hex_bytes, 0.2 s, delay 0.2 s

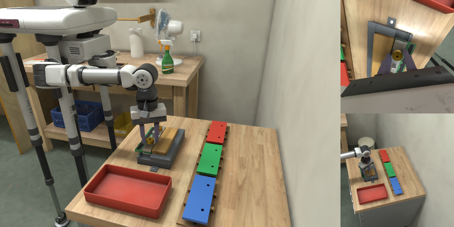R -77 451 690, 0 100 0, -98 1 -21, 34. Base. Camera 522, -1 46 89, 100 2 0

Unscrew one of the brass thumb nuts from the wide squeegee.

8088007F87FA7FA287CFE800800800
